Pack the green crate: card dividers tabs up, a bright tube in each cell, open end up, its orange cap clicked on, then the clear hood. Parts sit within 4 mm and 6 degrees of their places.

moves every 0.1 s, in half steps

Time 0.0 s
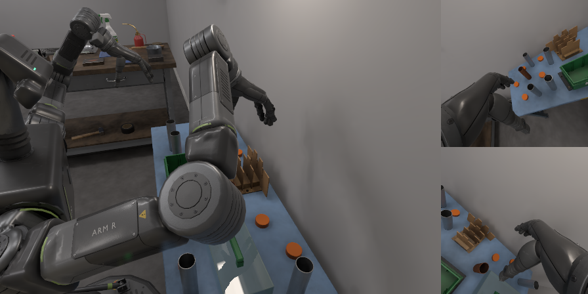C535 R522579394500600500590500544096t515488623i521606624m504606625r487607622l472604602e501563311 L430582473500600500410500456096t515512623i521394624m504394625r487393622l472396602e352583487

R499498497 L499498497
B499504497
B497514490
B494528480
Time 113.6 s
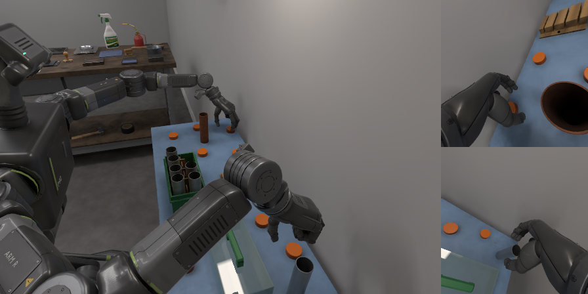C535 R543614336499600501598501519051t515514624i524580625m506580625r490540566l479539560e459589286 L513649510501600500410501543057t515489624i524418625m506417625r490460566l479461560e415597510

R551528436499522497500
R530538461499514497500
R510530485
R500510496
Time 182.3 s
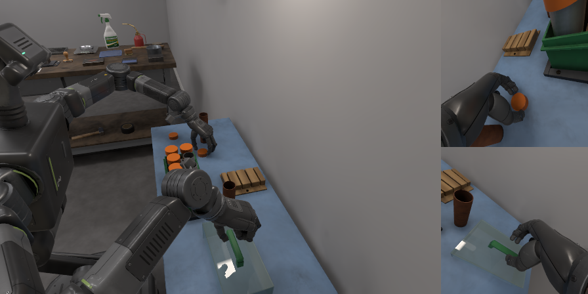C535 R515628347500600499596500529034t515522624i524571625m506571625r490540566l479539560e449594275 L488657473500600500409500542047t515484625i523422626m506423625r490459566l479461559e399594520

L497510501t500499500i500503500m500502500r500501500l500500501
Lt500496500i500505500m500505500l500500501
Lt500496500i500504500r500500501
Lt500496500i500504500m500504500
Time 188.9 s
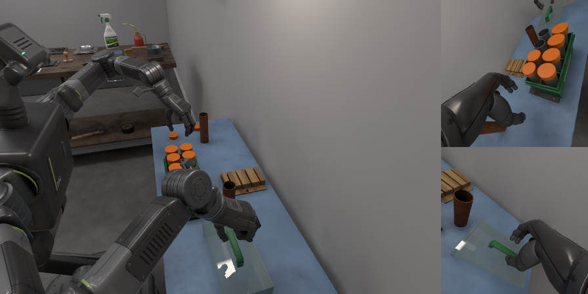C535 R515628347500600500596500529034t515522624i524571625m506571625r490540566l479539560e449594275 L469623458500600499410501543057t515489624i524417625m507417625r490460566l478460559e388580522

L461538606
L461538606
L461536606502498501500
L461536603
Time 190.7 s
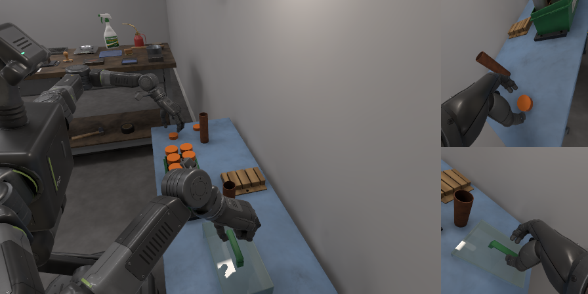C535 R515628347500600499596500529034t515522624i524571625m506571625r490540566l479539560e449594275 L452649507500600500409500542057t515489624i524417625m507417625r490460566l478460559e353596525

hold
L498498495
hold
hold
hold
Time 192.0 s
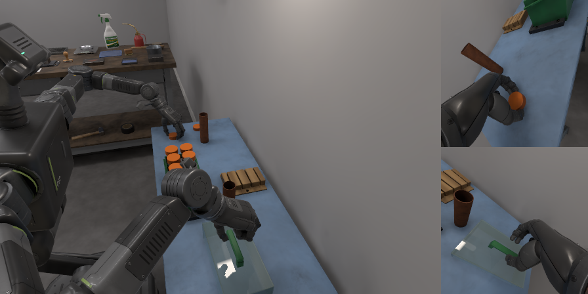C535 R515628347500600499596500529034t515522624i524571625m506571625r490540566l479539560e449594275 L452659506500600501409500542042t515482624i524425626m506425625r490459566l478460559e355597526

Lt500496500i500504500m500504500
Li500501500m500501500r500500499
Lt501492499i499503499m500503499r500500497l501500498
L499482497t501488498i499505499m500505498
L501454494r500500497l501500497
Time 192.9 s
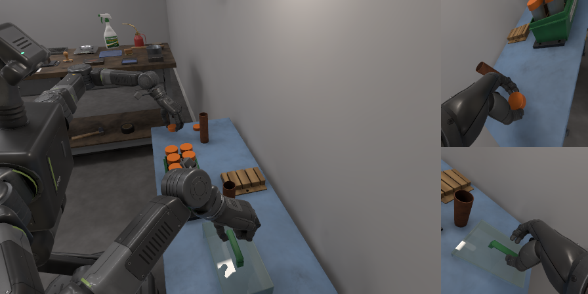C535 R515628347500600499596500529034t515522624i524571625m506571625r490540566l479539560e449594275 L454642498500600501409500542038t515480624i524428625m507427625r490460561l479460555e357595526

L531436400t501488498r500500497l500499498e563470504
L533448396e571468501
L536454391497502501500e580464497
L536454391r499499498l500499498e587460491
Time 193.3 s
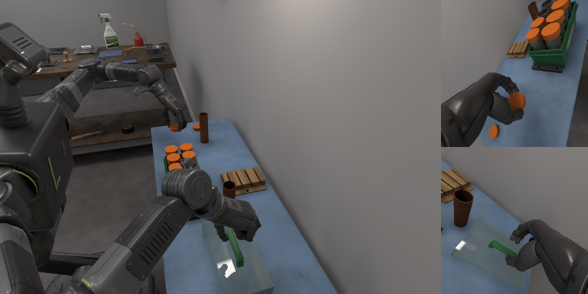C535 R515628347500600499596500529034t515522624i524571625m506571625r490540566l479539560e449594275 L460632481500600501409500542038t515480624i524428625m507427625r490460558l479459553e371588526

L534454390e590458484
L535454392e593452474
L536454391r500498499
L535456392
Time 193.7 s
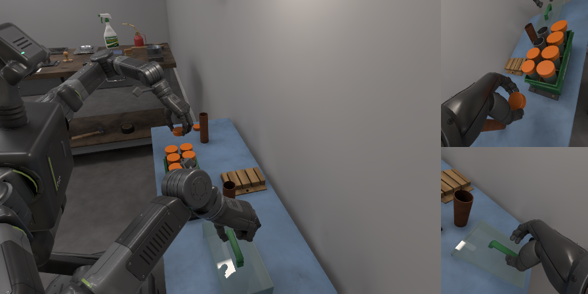C535 R515628347500600499596500529034t515522624i524571625m506571625r490540566l479539560e449594275 L467624459499600500410500543038t515480624i524428625m507427625r490459556l478458551e390579521

L533454392
L533454392
L534456390499502497500e585450435
L536458391e582448424
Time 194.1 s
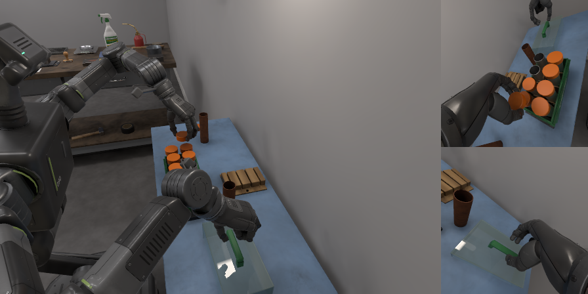C535 R515628347500600499596500529034t515522624i524571625m506571625r490540566l479539560e449594275 L475614434500600500410500544038t515480624i524428625m507427625r490457556l478458551e408570510

L535468392
L535484392
L528512411
L516540445
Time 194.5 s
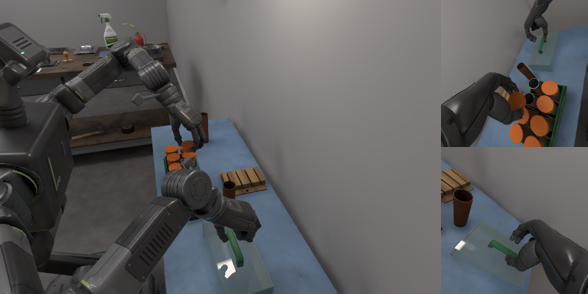C535 R515628347500600500596500529034t515522624i524571625m506571625r490540566l479539560e449594275 L482611413500600500410500544038t515480624i524428625m507427625r490457556l478458551e423564494

L506544478e520508483
L499524497e506506496
L497504501t502488498
hold
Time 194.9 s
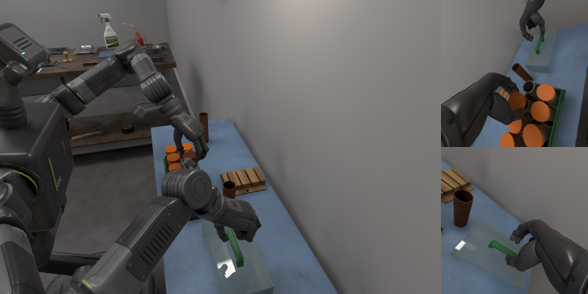C535 R515628347500600499596500529034t515522624i524571625m506571625r490540566l479539560e449594275 L483617410500600500410500544038t515480624i524428625m507427625r490457556l478458551e425565492

hold
hold
hold
L496498505
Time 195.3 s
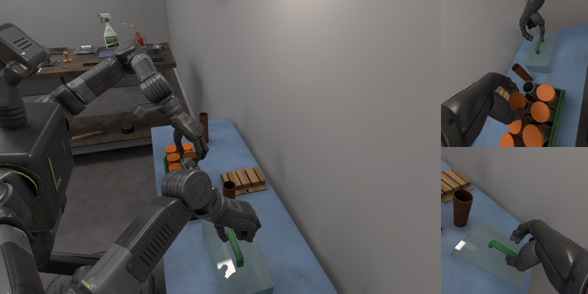C535 R515628347500600500596500529034t515522624i524571625m506571625r490540566l479539560e449594275 L483617410500600500410500544038t516480624i524428625m507427625r490457556l478458551e425565492

L495498506
hold
hold
hold
L501508503501500503500
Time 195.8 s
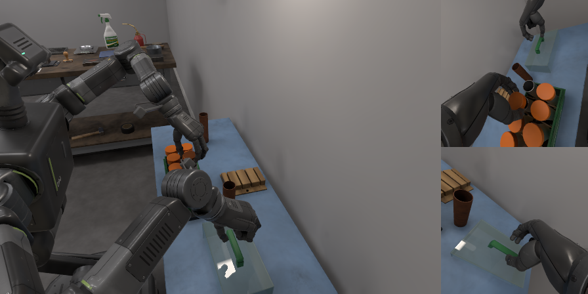C535 R515628347500600500596500529034t515522624i524571625m506571625r490540566l479539560e449594275 L483617410500600500410500544038t516480624i524428625m507427625r490457556l478458551e425565493

L501520503502500505500
L499528502
L497528501
L497528501
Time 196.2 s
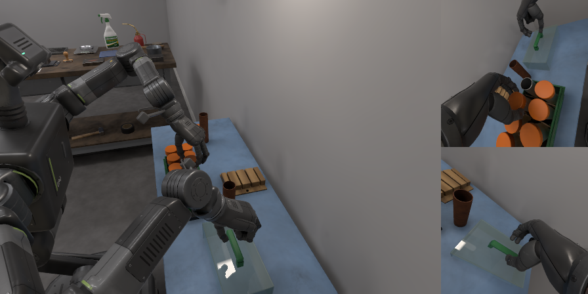C535 R515628347500600500596500529034t515522624i524571625m506571625r490540566l479539560e449594275 L483622411498600501410498544038t516480624i524428625m507427625r490457556l478458551e426568492

L497526501t500491498i499504499m499504499
L497518501t500497500i500501500m500502500
Lt500501500i500499500m500499500
Lt500501500i500499500
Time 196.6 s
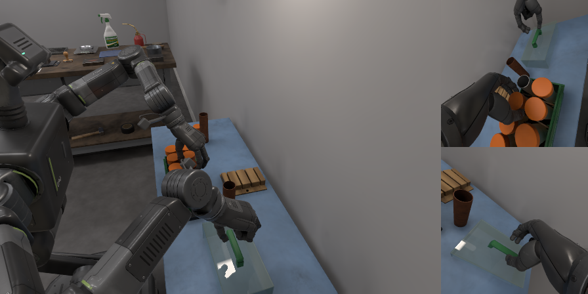C535 R515628347500600500596500529034t515522624i524571625m506571625r490540566l479539560e449594275 L483626411498600501410498544040t516481625i524427625m507427625r490457556l478458551e427570492

Lt500501500i500498500m500498500
Lt500502500i500497500m500497500
Lt500503500i500497500m500497500
Li500497500r500501502l500501501
Lt500501500m500499500r500503503l501503503
Lr500502506l501502505
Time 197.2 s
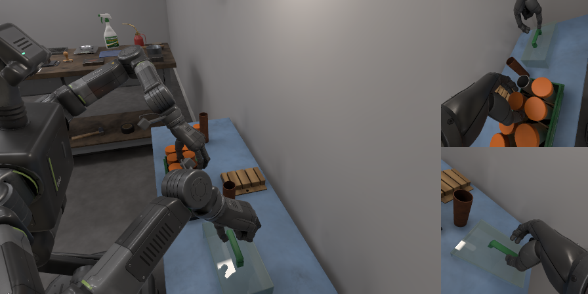C535 R515628347500600500596500529034t515522624i524571625m506571625r490540566l479539560e449594275 L483626411498600501410498544047t516485625i524423625m507423625r490458557l478459552e427570492

Lr500501504l500501503
Ll500500502
Lr500500502l500500502
hold
Lr500500502l501500502
Lr500500502l501500502
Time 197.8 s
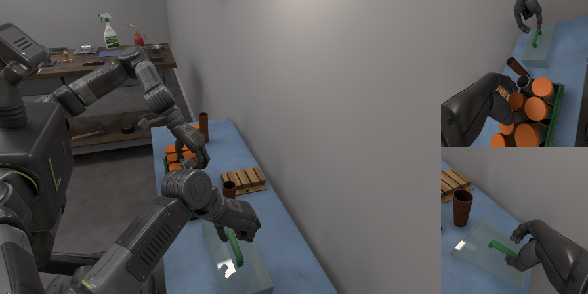C535 R515628347500600500596500529034t515522624i524571625m506571625r490540566l479539560e449594275 L483626411498600501410498544047t515485625i524422625m507422625r490460564l479461558e427570492

L498482504r500500502
L496456507r500500502l500500501e490476497
L497442530t500505500i499495500m500494500l500500501
L493446568
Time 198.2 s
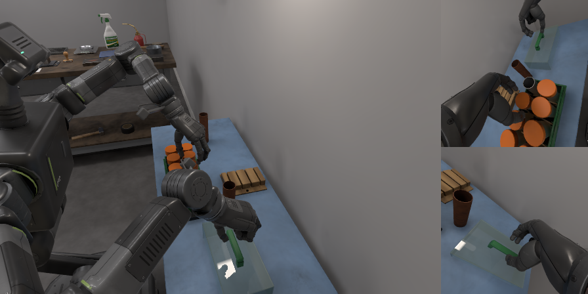C535 R515628346500600500596500529034t515522624i524571625m506571625r490540566l479539560e449593275 L483618414498600501410498544053t515487625i524419625m507419625r490460566l479461559e425566493

L493464601i500496500m500496500
L491480618
L491496623500498500500e432526567
L492502621e430528561
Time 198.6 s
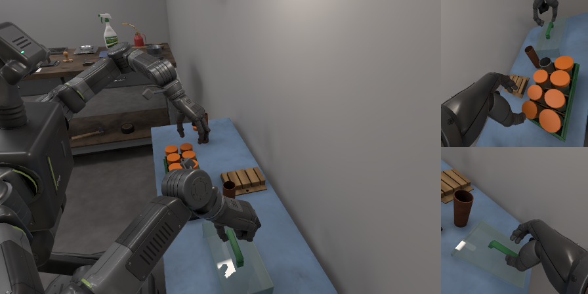C535 R515628347500600500596500529034t515522624i524571625m506571625r490540566l479539560e449594275 L482615437498600500410498543057t515489625i524417625m507417625r490460566l479461560e412570507

L491502618501500498500e432530553
L491502618e435532546
L490502620e436530540
L493502619500498500500e439528534
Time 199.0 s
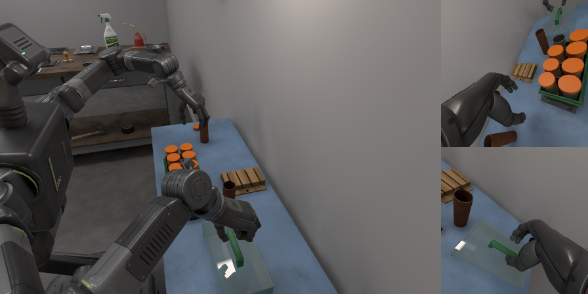C535 R515628347500600500596500529034t515522624i524571625m506571625r490540566l479539560e449594275 L481616461499600500410499543057t515489625i524417625m507417625r490460566l479461560e399576517

L492504621e444528528
L493502619e451524523
L492504616e455524518
L492502616501500498500e462520515
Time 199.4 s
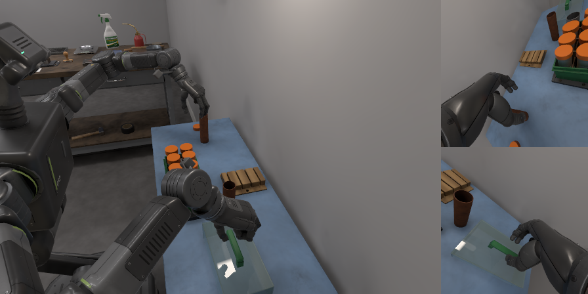C535 R515628347500600500596500529034t515522624i524571625m506571625r490540566l479539560e449594275 L480617485499600500410499543057t515489625i524417625m507417625r490460566l479461560e388581522

L491504618e468518511
L491502618
L491508618
L493518615
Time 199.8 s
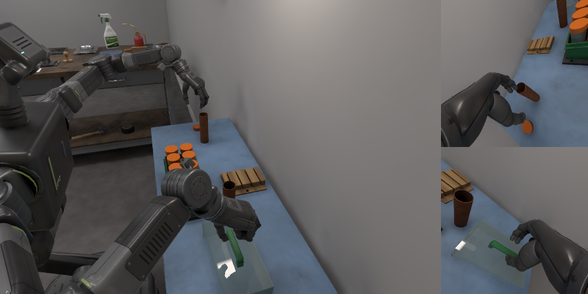C535 R515628347500600499596500529034t515522624i524571625m506571625r490540566l479539560e449594275 L479619508500600500410500543057t515489625i524417625m507417625r490460566l479461560e383585524

L494542604
L494564589
L495588564e496524503
L496602540501498498500e498524504
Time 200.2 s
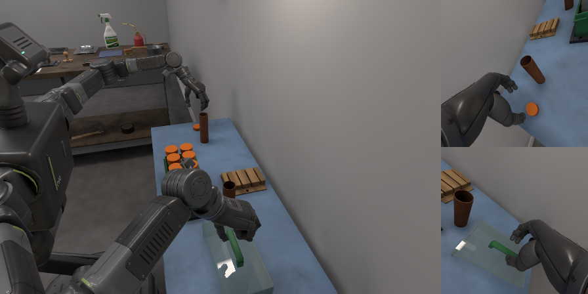C535 R515628347500600499596500529034t515522624i524571625m506571625r490540566l479539560e449594275 L479633525500600500410500543057t515489625i524417625m507417625r490460566l479461560e382590524

L497600519
L497584505
L498556499
L499524497
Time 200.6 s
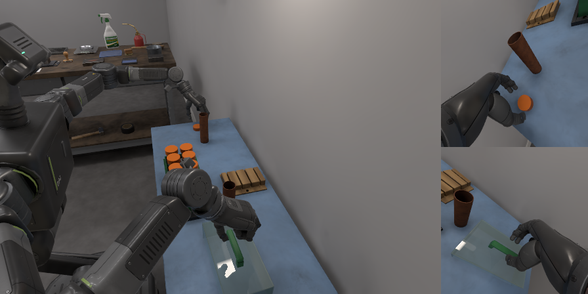C535 R515628347500600499596500529034t515522624i524571625m506571625r490540566l479539560e449594275 L478649526500600500409500542057t515489625i524417625m507417625r490460566l479461560e382594525

L499504497
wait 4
L499496497
hold
L499496497
L499496497
hold
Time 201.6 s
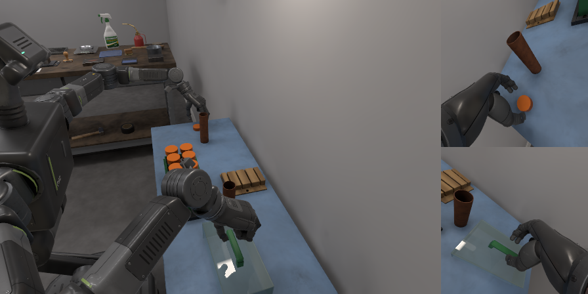C535 R515628347500600499596500529034t515522624i524571625m506571625r490540566l479539560e449594275 L479649526500600500409500542057t515489625i524417625m507417625r490460566l479461560e382595525

hold
L499518497
L499538497t500496500i500503500m500503500
L499550497499500502500t500491500i500508500m500508500
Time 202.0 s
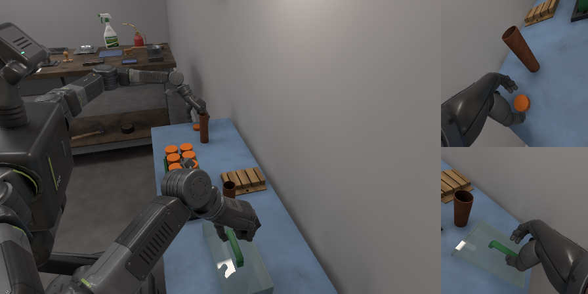C535 R515628347500600499596500529034t515522624i524571625m506571625r490540566l479539560e449594275 L479654526500600500409500542054t515487625i524419625m507419625r490460566l479461560e382596525

L498544499t500498500i500501500m500502500
L498528499t500494500i500502500m500502500r500500499l500500499
Lt500499500i500503500m500503500r500500501l501500500
Lt500496500i500505500m500505500r500500501
